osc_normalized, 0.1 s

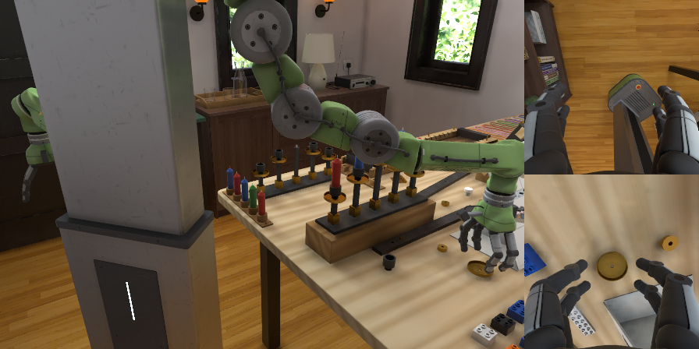R 232 -706 44, 0 0 -100, 90 44 0, 69, tips 18 -42 147, 18 43 147, -18 43 147, -18 -42 147. L 128 463 128, 0 0 -100, 70 -71 0, 126, tips 18 74 147, 18 -74 147, -18 -74 147, -18 74 147. Base. Camera -651 -423 599, 88 27 -40, 29 -96 -2

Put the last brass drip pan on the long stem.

[0.001, -0.003, -0.043, 0.000, 0.000, 0.000, 0.03, 0.000, 0.012, 0.000, 0.000, -0.013, 0.000, 0.000, -0.011, 0.000, 0.000, 0.013, 0.000, 0.000, 0.000, 0.000, 0.000, 0.000, 0.000, -1.00, 0.000, 0.000, 0.000, 0.000, 0.000, 0.000, 0.000, 0.000, 0.000, 0.000, 0.000, 0.000, 0.000, 0.000, 0.000]
